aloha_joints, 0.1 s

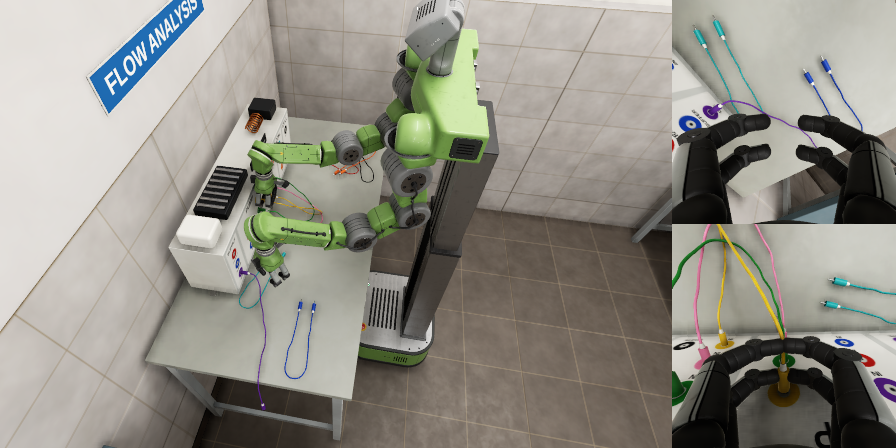R joints -26 20 44 42 133 128 70, 569 34 175, 6 0 -100, 0 100 0, 0, tips 18 -6 131, 18 4 132, -18 10 130, -18 -12 131. L joints 24 -12 64 66 107 162 49, 452 362 200, 0 0 -100, -83 57 0, 26, tips 18 21 130, 18 -21 131, -18 -22 131, -18 21 130. Torso joints 847. Base. Camera 136 975 1284, 11 -62 -78, -98 -17 0
[0.416, -0.213, 1.113, 1.153, 1.871, 2.836, 0.854, 0.21, 0.018, 0.021, 0.130, 0.018, -0.021, 0.131, -0.018, -0.022, 0.131, -0.018, 0.021, 0.130, -0.455, 0.342, 0.760, 0.735, 2.313, 2.238, 1.216, 0.00, 0.018, -0.006, 0.131, 0.018, 0.004, 0.132, -0.018, 0.010, 0.130, -0.018, -0.012, 0.131, 0.847, 0.000, 0.000, 0.000]

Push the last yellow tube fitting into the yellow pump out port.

[0.415, -0.206, 1.106, 1.150, 1.873, 2.833, 0.857, 0.21, 0.018, 0.021, 0.130, 0.018, -0.022, 0.130, -0.018, -0.022, 0.131, -0.018, 0.021, 0.131, -0.447, 0.390, 0.726, 0.708, 2.325, 2.215, 1.219, 0.00, 0.019, 0.022, 0.105, 0.018, -0.034, 0.087, -0.018, -0.027, 0.092, -0.018, 0.026, 0.092, 0.847, 0.000, 0.000, 0.000]
